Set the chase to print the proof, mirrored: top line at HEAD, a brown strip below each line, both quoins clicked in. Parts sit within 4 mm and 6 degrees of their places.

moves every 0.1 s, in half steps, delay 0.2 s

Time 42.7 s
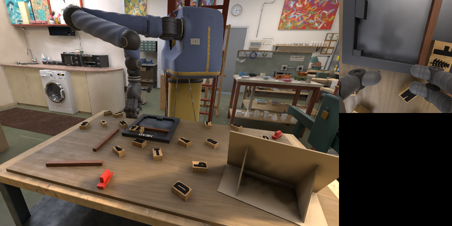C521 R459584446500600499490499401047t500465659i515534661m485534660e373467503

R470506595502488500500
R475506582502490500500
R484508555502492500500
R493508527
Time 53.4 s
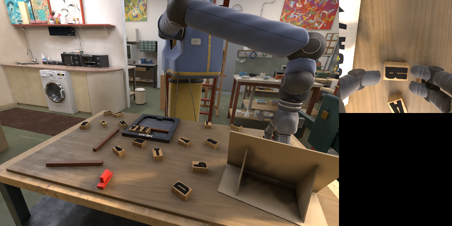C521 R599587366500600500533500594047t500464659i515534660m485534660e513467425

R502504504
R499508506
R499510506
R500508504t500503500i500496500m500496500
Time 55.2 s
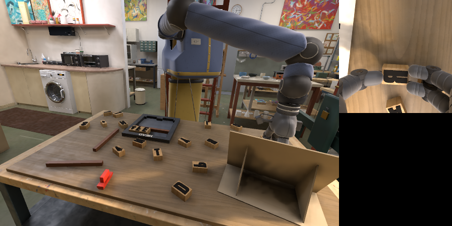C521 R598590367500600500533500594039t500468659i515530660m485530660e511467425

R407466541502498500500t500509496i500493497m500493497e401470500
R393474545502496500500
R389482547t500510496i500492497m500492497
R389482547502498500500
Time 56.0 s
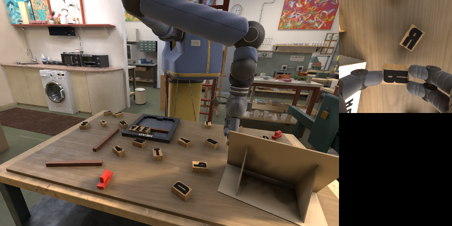C521 R557580383500600499530501595039t500468659i515530660m485530660e462457430

R389500547502496500500
R391496545
R391498547502498502500
R391498547502498502500e406500550
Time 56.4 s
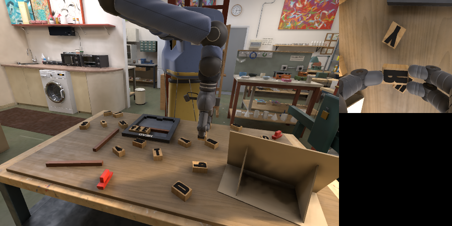C521 R532580393501600499528501596039t500468659i515530661m485530660e437456439

R391498545502498500500e403498558
R391502545502496500500e405504562
R392506547e407512567
R403504542e419510564
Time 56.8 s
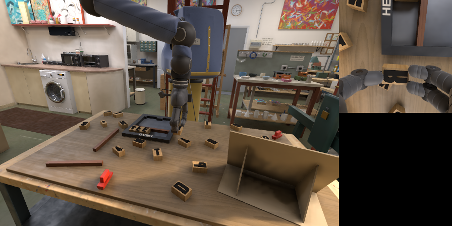C521 R508580403501600500527500596039t500468659i515530661m485530660e415456453

R420504536500498502500
R449504523
R474504513
R491502505
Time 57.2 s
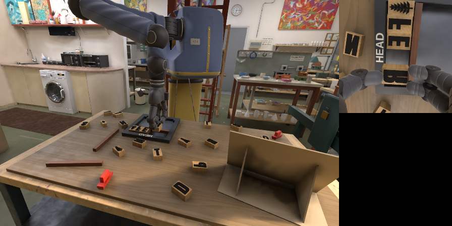C521 R488582411500600499525501597039t500468659i515530661m485530660e401458465

hold
hold
hold
R502500504
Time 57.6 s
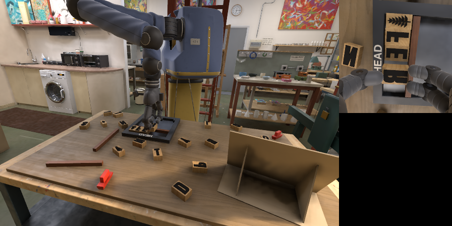C521 R485583412500600500525500597039t500468659i515530661m485530660e400458466

R502506504500500502500
R502512502502500504500
R502516500501500506500
R502518502501500506500
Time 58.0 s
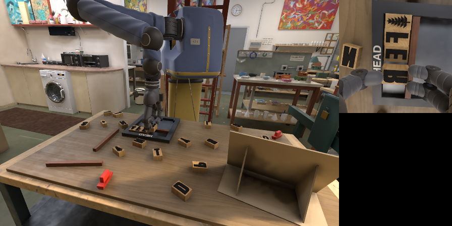C521 R485584412499600500525500597039t500468659i515530661m485530660e401459464

R500516504499500506500
R498510504500500504500
R497506506t500509496i500493497m500493497
Rt500503499i500497499m500497499
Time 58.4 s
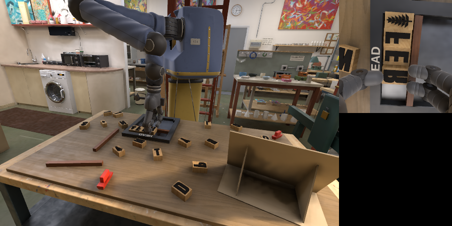C521 R485589412495600501525501597039t500468659i515530661m485530660e404460462

Rt500499500i500501500m500501500
R500498502t500498500i500502500m500502500
Rt500497500i500503500m500503500
hold
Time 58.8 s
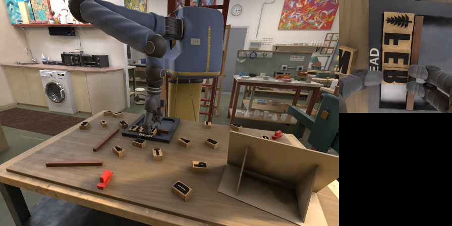C521 R484589412494600501525500597040t500468659i515530661m485530660e404461462

R502496502
Rt500500499
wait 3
Ri500500499
hold
hold
R502486502500498500500
R500478498500494498500
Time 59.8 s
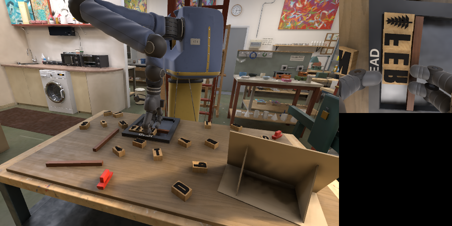C521 R484589412494600501525500597044t500466659i515532660m485533660e404461462

R495474489500476496500e489488511
R488476479499456492500t500499500i500502500m500501499e482488518
R483482466499440492500e489492513
R480488462500430496500t500499500i500501500m500501500e498494504
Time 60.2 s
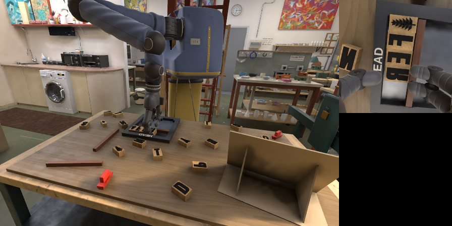C521 R484585410497600501512500599044t500466659i515533660m485533660e401458464

R482492460500424498500e502494498
R484494458500424498500e509490493
R482498460500426500500
R482504462498426500500
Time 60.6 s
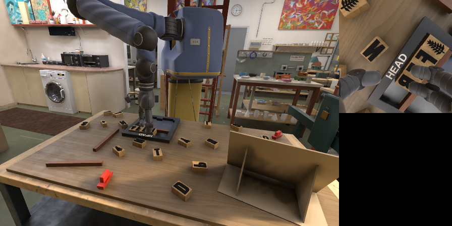C521 R479583401500600500459500591047t500465659i515534660m485534660e402455464

R484506464498434500500
R485510470500444500500
R492510481500462500500
R497510492498480500500
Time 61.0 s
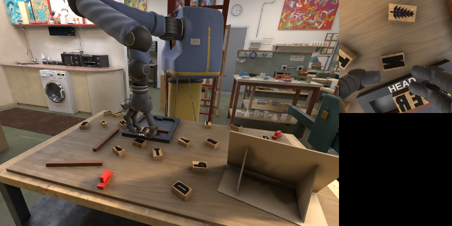C521 R475585392500600500419500558047t500465659i515534660m485534660e405455462

R500506500
hold
hold
hold
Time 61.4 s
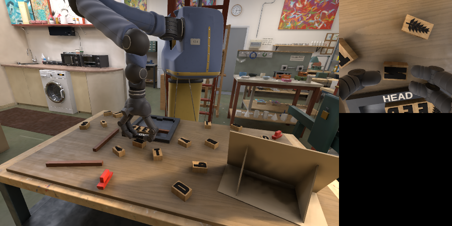C521 R474588390500600500411500546047t500465659i515534660m485534660e405456461

R502502502500500502500
R500508502500498502500
R500510502
R500508502t500503500i500496500m500496500
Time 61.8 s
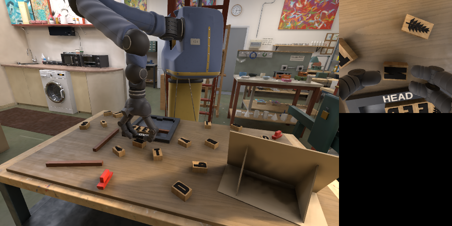C521 R474588390500600500411500546047t500465659i515534660m485534660e406456461

R502504502t500504500i500495500m500495500e507500495
R502500502t500503500i500495500m500495500
Rt500505500i500495500m500496500
Rt500504499i500498499m500498499
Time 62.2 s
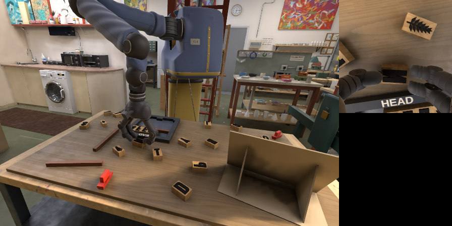C521 R474591390500600500411500546040t500468659i515530660m485530660e406456460

Rt500508497i500495498m500495498
Rt500512495i500492496m500491496
Ri500491496
Rt500512495i500490496m500490496
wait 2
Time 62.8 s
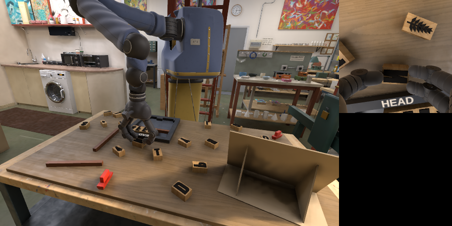C521 R474591390500600500411500546039t500468659i515530660m485530660e406456460

R505478507500508500500
R511460511500518500500
R518452520500532500500
R525456529500546500500
R529464531500554500500
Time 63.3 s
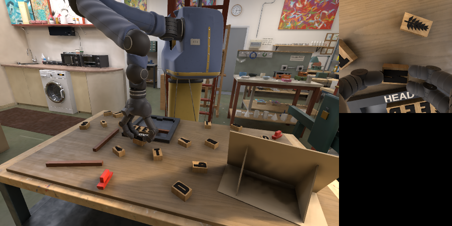C521 R475586391500600500416500554039t500468659i515530660m485530660e405454462

R529474529500556500500e500498500
R529484529502556500500e507500495
R529492531502558500500e502506496
R529498533500558500500e500512498
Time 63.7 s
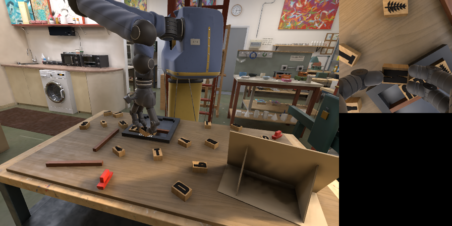C521 R481579397500600499445501583039t500468659i515530660m485530660e404453463

R529498533500556500500
R529502533500556500500
R529504531500556500500
R527506527502550500500
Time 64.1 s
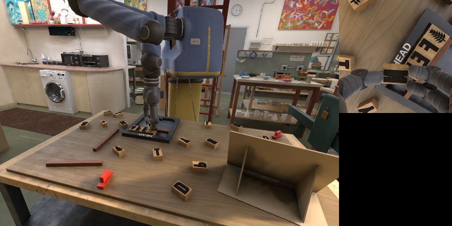C521 R487579404500600500485500599039t500468659i515530660m485530660e404456462

R524508525502542500500e507508493
R514510518500528500500
R507508509500514500500
R503504506
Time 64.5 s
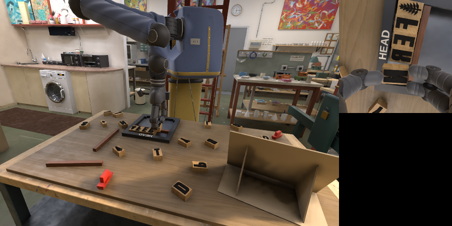C521 R492581409500600500521500598039t500468659i515530660m485530660e406457460

hold
hold
R502500502
R504504502
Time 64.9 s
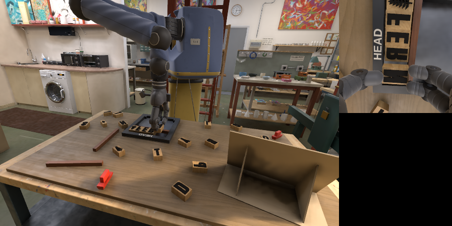C521 R493583410500600500524500597039t500468659i515530660m485530660e406458460

R502512502
R500516502502500500500
R500518502
R498518502502500500500
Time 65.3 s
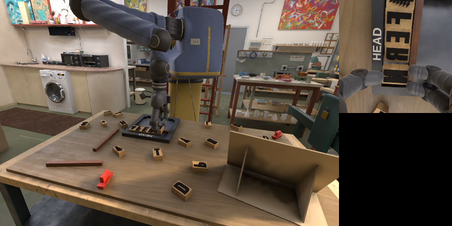C521 R493586410500600501524499597039t500468659i515530660m485530660e406459459

R496512504502500500500
R498506504t500510495i500493497m500492497
R500500504t500503498i500498499m500497499
R500498504500500500500t500499500i500501500m500501500
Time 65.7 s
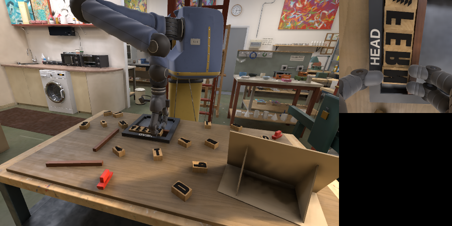C521 R492589410500600503524497597039t500468659i515530660m485530660e407461459

Rt500498500i500502500m500502500
Rt500497500i500503500m500503500
Ri500502500
Rt500499500
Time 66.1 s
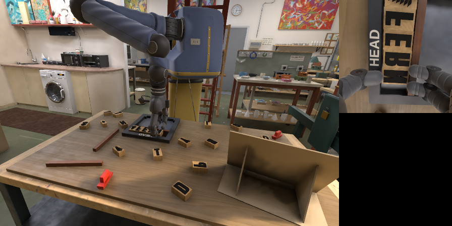C521 R492589410500600503524497597042t500467659i515532660m485532661e407461459

hold
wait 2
R502488502500502500500
R498480498500506500500
R487476489498522500500
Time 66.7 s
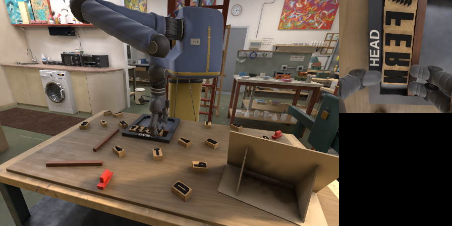C521 R492589410500600503525497597045t500466659i515532660m485533661e406461459

R476478477496542502500t500499500i500502500m500501500e482492514
R467482468496558502500
R464486462496566502500i500501500
R462490462498570502500
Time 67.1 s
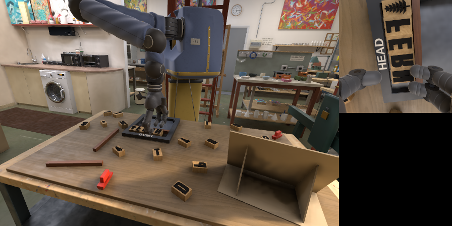C521 R487584405500600501552499586046t500465659i515534660m485533661e404460462

R460492460500570502500
R460496462500570502500e498506502
R462498462498570502500e498502502
R462498462498568500500
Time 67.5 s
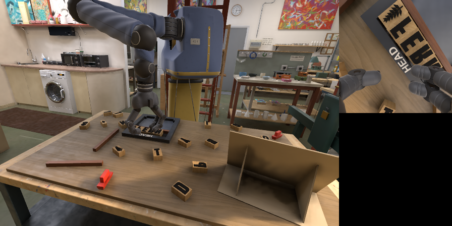C521 R478584396500600501589500547047t500465659i515534660m485534661e402461464

R462498462498570500500
R460500462500570502500
R460502462500568502500
R462502460498570502500e502510496
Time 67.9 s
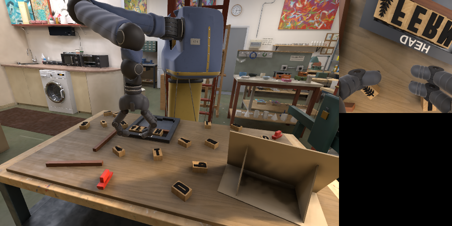C521 R469584387500600501600500494047t500465659i515534660m485534661e401463464

R464504462498568502500e507510493
R467504466498562502500e507514493
R471506473498552500500e507512495
R480506482498534500500
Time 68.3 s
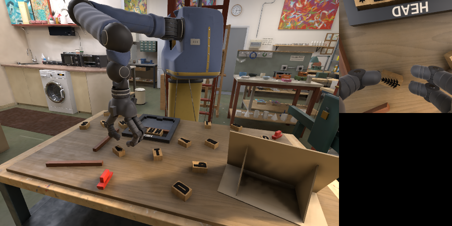C521 R460586378500600500584500446047t500465659i515534660m485534661e402465463

R491506491500518502500
R498504500
hold
R502496504498500500500
